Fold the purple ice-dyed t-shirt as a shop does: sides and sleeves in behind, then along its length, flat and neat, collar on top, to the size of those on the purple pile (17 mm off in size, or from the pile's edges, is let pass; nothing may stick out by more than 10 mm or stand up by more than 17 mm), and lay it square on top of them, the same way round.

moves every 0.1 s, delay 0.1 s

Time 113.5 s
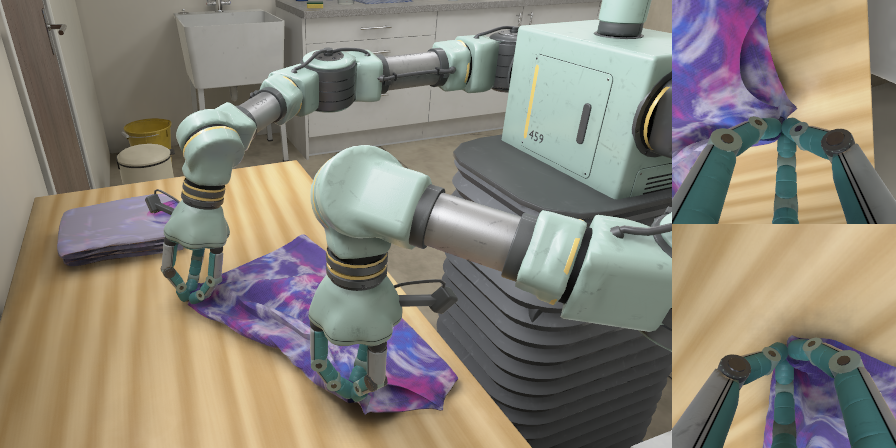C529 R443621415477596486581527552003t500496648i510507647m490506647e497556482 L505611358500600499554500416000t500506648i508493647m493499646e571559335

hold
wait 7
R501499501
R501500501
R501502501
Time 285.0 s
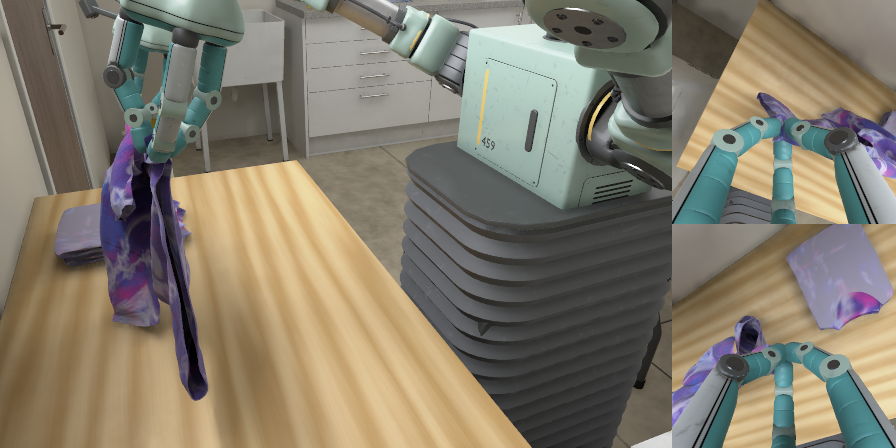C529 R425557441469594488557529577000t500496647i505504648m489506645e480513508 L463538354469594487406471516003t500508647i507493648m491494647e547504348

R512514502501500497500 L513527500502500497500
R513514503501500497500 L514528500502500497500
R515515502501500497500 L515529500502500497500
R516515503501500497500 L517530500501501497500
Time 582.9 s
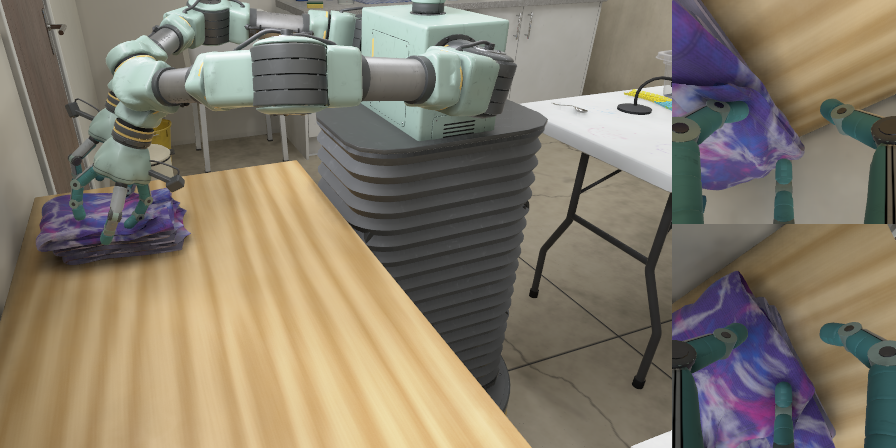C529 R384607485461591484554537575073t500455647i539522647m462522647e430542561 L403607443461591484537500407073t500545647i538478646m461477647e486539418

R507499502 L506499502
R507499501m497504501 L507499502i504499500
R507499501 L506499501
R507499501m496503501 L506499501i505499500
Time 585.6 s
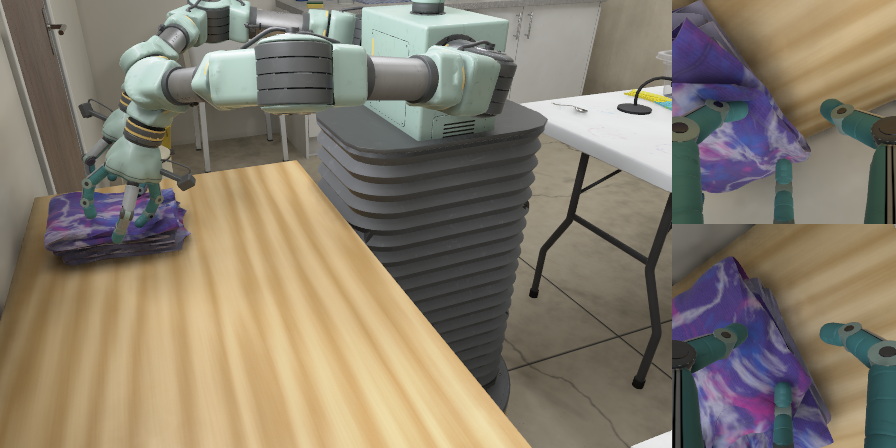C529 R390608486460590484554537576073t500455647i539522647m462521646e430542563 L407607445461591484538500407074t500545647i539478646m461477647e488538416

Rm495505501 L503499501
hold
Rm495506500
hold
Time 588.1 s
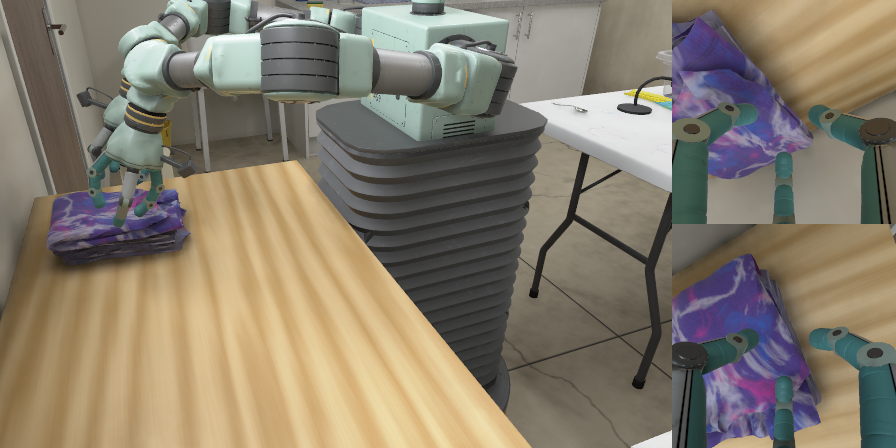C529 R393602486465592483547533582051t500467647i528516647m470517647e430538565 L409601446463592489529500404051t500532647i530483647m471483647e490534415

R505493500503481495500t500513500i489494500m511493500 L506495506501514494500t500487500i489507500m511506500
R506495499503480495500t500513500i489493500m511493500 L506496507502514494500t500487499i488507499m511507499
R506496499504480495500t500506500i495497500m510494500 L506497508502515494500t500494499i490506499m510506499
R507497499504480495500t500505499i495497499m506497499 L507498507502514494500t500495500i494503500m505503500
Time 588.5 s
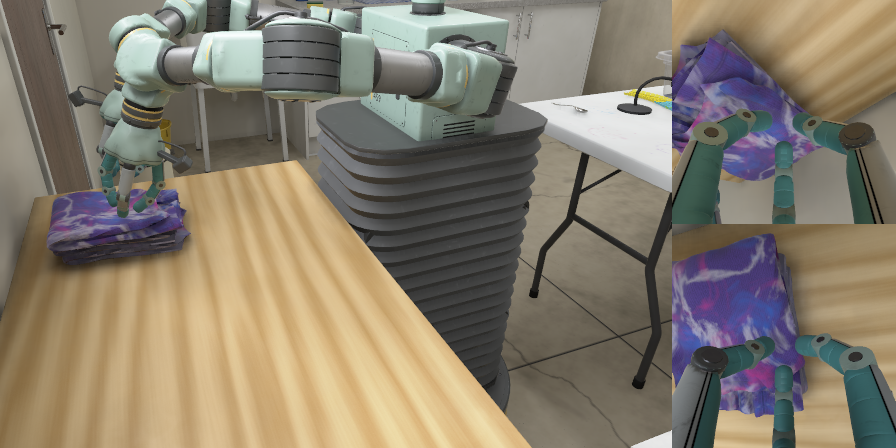C529 R394600486476595479528527592021t500483647i516509647m483510647e430537565 L411600448468595496512500401020t500516647i517491647m483490647e490534414

R507498499504480495500 L507500507501514494500t500498500i496502500m504502500
R507499499504481495500t500507497i491495496m507496496 L507501507501514494500t500494497i493504496m506504496
R506500499504481494500t500501500i498499500m502499500 L507501507501514494500t500499499i499501499m501501499
R506501500504481495500t500504498i494497497m506496497 L506501506502514494500t500501501m500500501
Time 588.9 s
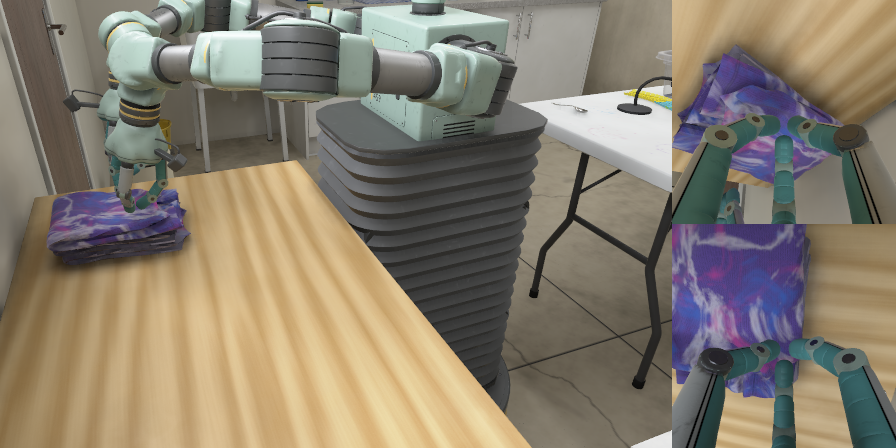C529 R397600485487597480506521598008t500489645i510506645m490506645e430537564 L413600451475597503495502400006t500511645i510495645m490494645e490534415

R506502500503482495500t500508496i489494493m512493493 L506501506502514495500i502498502
R506502500503483496500t500498501i501501501m498501501 L506501506502513495500t500501501
R506502500503484496500 L506501506501512495500
R505501500503485496500 L505501505501510495500
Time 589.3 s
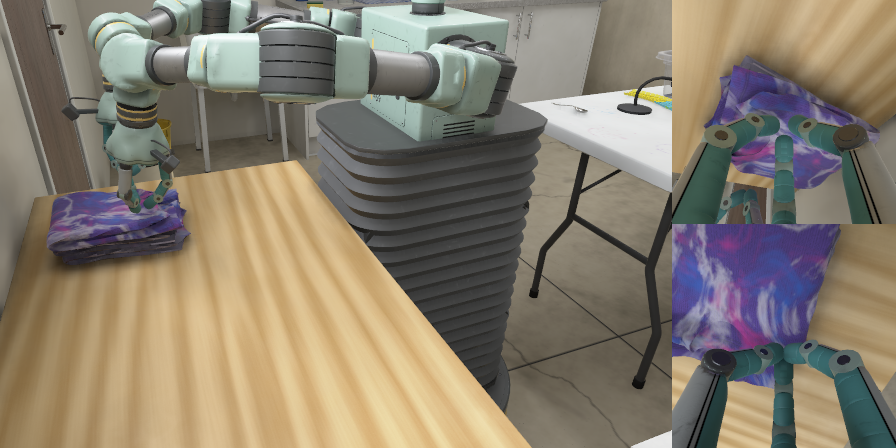C529 R399601485497598482486517597003t500490645i508505644m492504644e431537560 L415601453482598509479505402010t500513647i511493647m488493647e489535416

R505501500503487496500 L505502504501509496500
R504501500502490497500 L504501503501507497500
hold
hold
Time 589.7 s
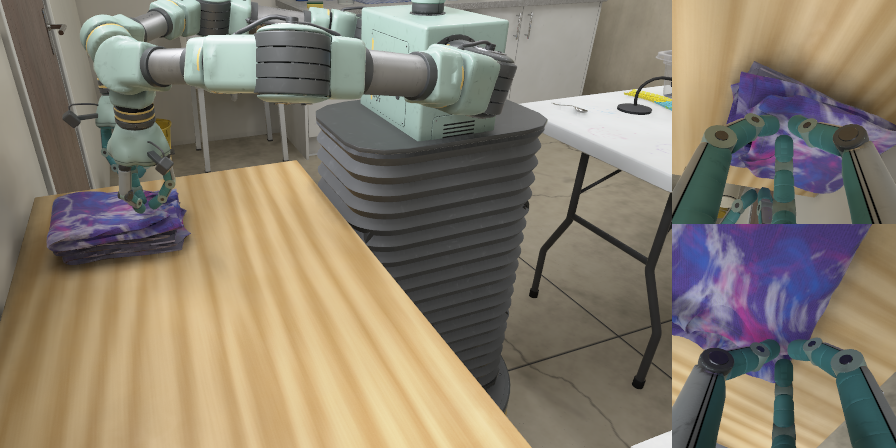C529 R400602485504599485472515595010t500487646i511507646m489506646e431538557 L417602454489599512469507405010t500513647i511493647m488493647e487536418

hold
Lt500499500i503499500m502501500
Lt500497500i506497499m503502500
Li506497499
Li507496499
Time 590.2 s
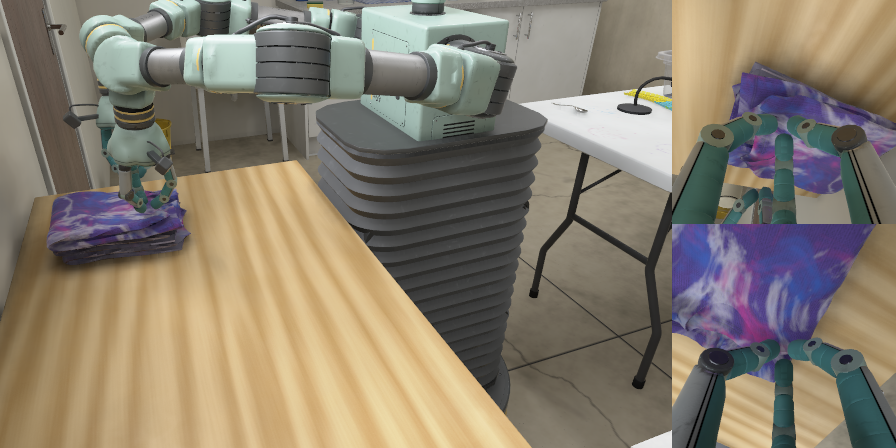C529 R400602485504599485471515595010t500487646i511507646m489506646e431538556 L417602454489599512468508405010t500511647i514492646m490494647e487536418

Li508495501
Li509495501
Li510495501
Li510495501
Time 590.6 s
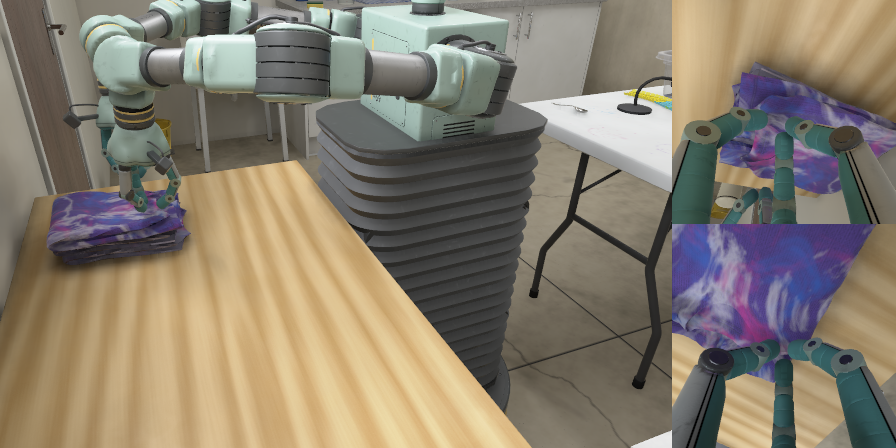C529 R400602485504599485472515595010t500487646i511507646m489506646e431538556 L417602454489599512468508405015t500510647i523486646m491495647e487536418

Li510494500
Li510494500
hold
hold
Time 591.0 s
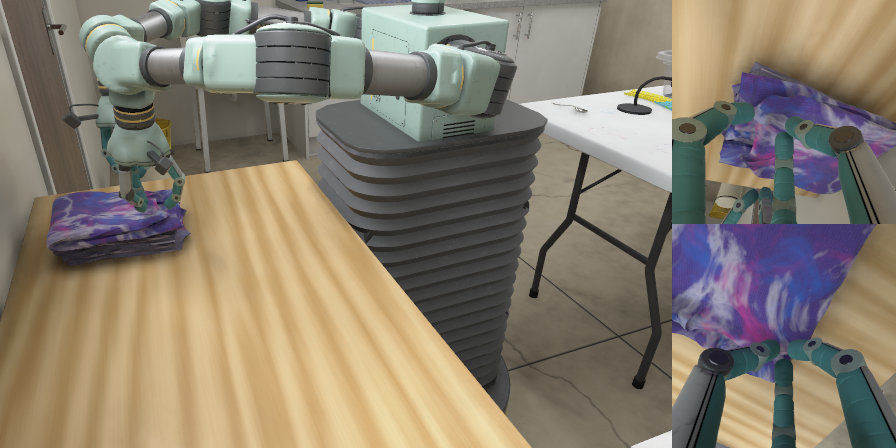C529 R400602485504599485472515595010t500487646i511507646m489506646e431538556 L417602454489599512468508405024t500510647i535480647m491495647e487536418

hold
hold
Rt500503500i498498500m494504499
hold
Rm494504499
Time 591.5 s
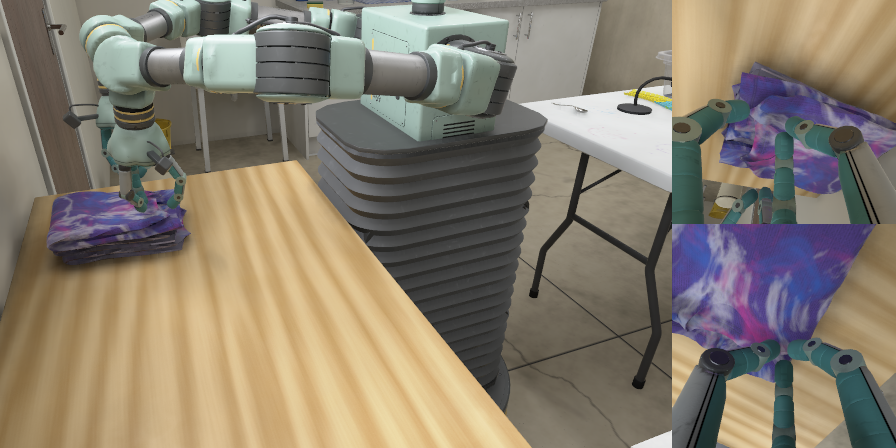C529 R400602485504599485472515595010t500488646i510506646m487508646e431538556 L417602454489599512468508405026t500510647i537479647m491495647e487536418

Rm491505501
Rm490505501
Rm490506501
Rm490506501
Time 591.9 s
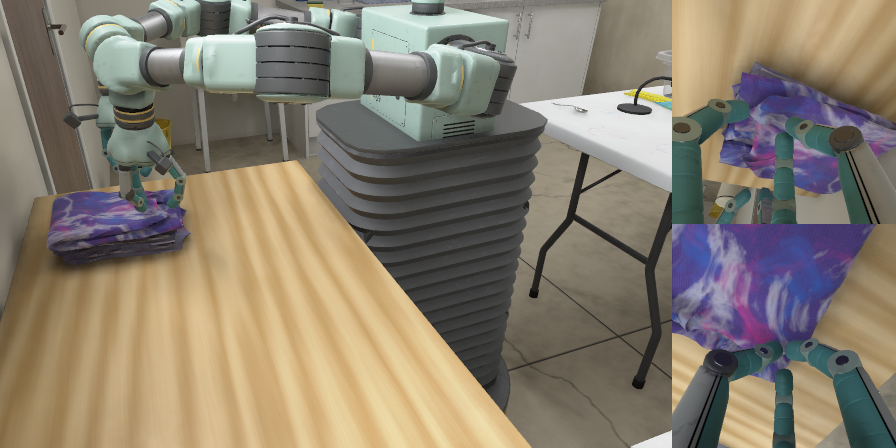C529 R400602485504599485472515595015t500490646i509505646m477513646e431538556 L417602454489599512468508405026t500510647i537479647m491495647e487536418

Rm490506501
Rm490506500
Rm493504500
hold
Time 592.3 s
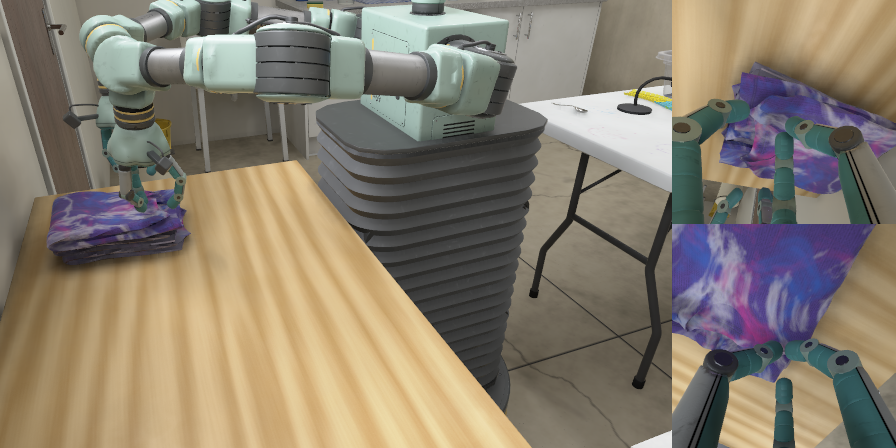C529 R400602485504599485472515595024t500490646i509505646m465520647e431538556 L417602454489599512468508405026t500510647i537479647m491495647e487536418

hold
R501501501 L501501500
R501503500 L501503500
R501506500 L501506500
R501508500 L501507501
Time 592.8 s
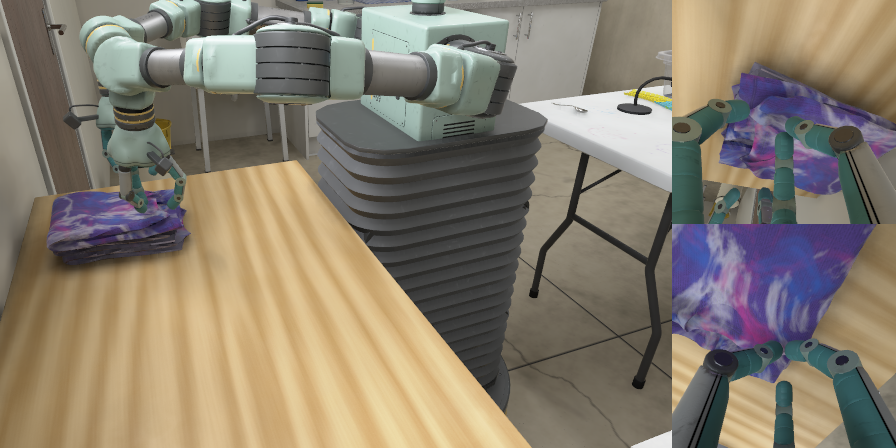C529 R400602485504599485472515595026t500490646i509505646m463521647e431538556 L417602454489599512468508405026t500510647i537479647m491495647e487536418

R502509500 L502508501499500500500
R502510500 L502509501
R501509500 L502509500
R501510500 L501509500
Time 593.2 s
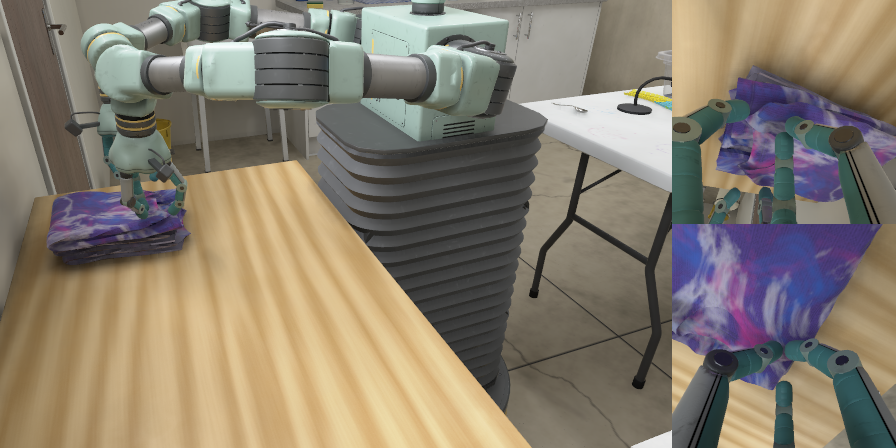C529 R400606485504599485471515595026t500490646i509505646m463521647e431540556 L417606454489599511468507405026t500510647i537479647m491495647e487538418

R501509500 L501508500
R501509500 L501508500
R501507500 L502507501
R501506500 L502506501
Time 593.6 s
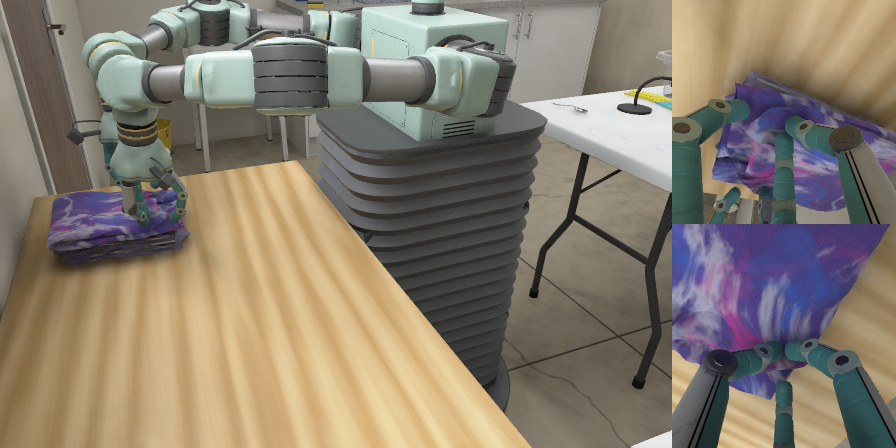C529 R400610485504599485472515595026t500490646i509505646m463521647e431542556 L417609454489599511468507405026t500510647i537479647m491495647e486540418

hold
hold
hold
Li490505500
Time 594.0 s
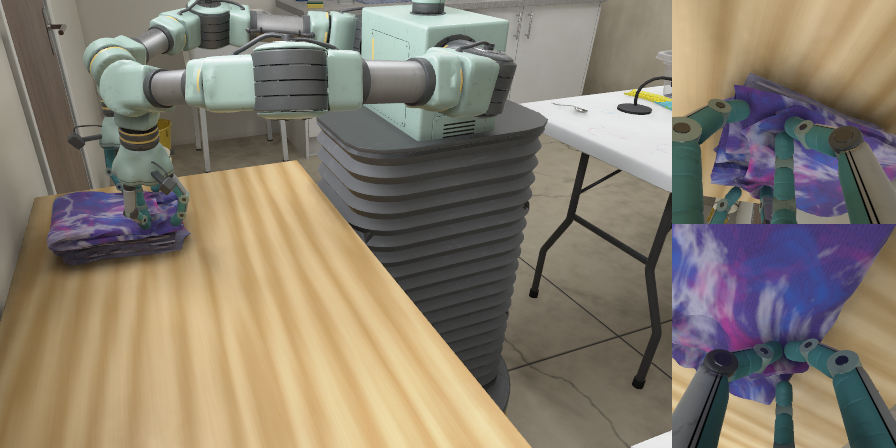C529 R400611485504599485472515595026t500490646i509504646m463521647e430543556 L417610454489599511468507405026t500510646i537479647m491495647e486541417

Li494503503
Li494503502
Li494504502
Li494504502
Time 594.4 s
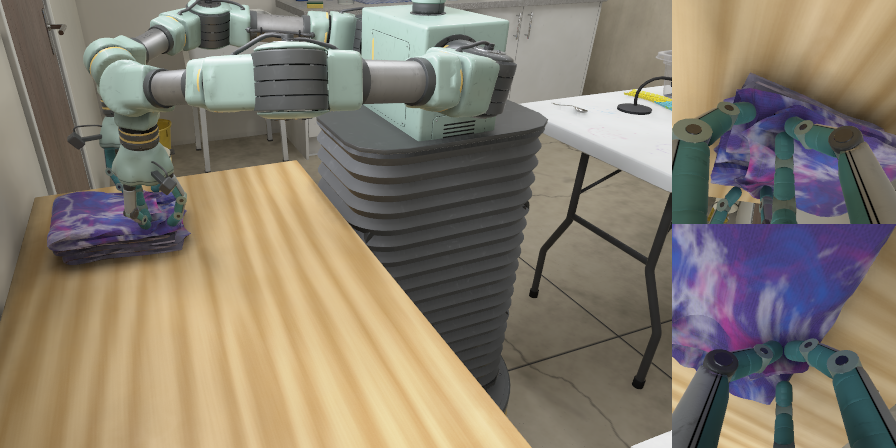C529 R400611485504599485472515595026t500490646i508504646m463521647e430543556 L417610454489599511468507405021t500510646i532481649m491495647e486541417

Li494504502
Li493504501
L500501500499500501500i491505500
L500502500i490506499
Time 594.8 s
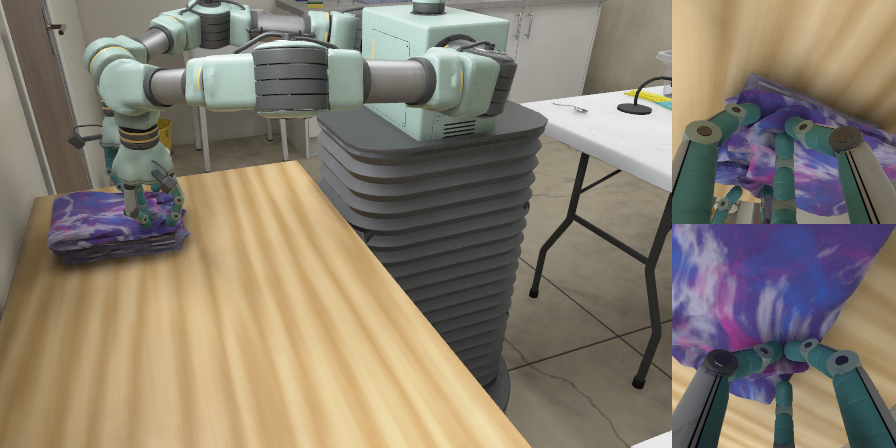C529 R400611485504599485472515595026t500490646i509504646m463521647e430544555 L417610454489599511468507405019t500510647i528484651m491496647e486540418

Li489507498
Li489507498
Li489507497
Li489507497
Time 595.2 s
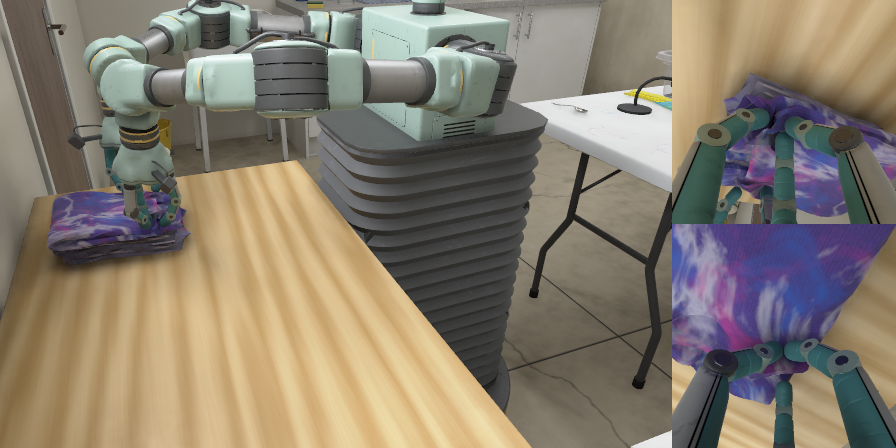C529 R400611485504599485472515595026t500490646i509504646m463521647e430544555 L417610454489599510468506405012t500510647i519488650m491496647e486540418

Li489507497
Li491506497
Rm508495501
Rm506497503
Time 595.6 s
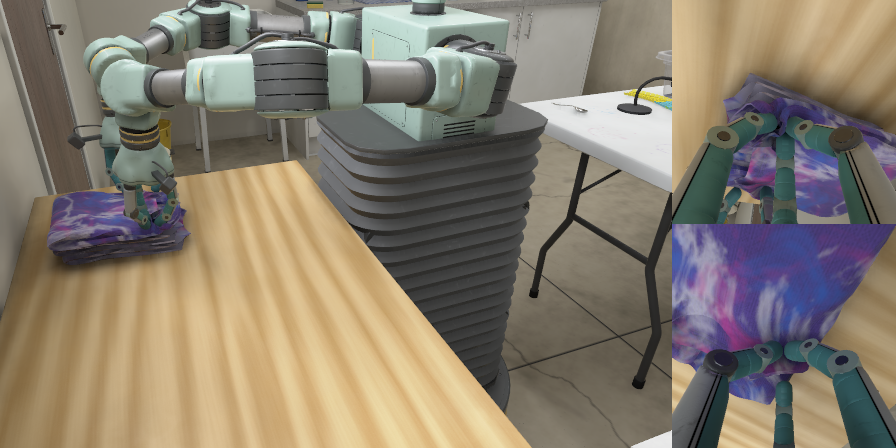C529 R400611485504599485472515595026t500490646i509504646m463521647e430544555 L417610454488599510468506405008t500510646i513492649m490496647e486540417

Rm506497502
Rm506496502
Rm506496502
R501500500m506496502
